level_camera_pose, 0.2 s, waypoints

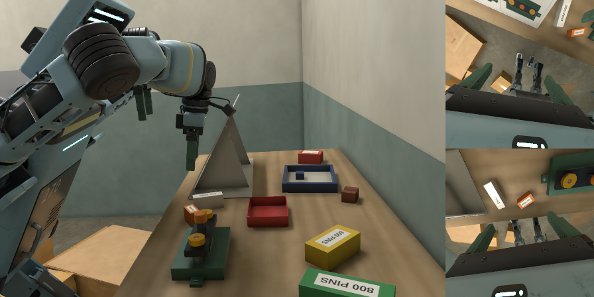R -94 237 881, -16 99 0, 1 0 -100, 110. L -239 138 1070, 0 100 0, 3 0 -100, 110. Base. Camera 1261, -2 24 97, 100 8 0
R476559470484599500501500400110 L440534517500600500503500400110 B500500500

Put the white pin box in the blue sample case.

R478562473484599504477500403110
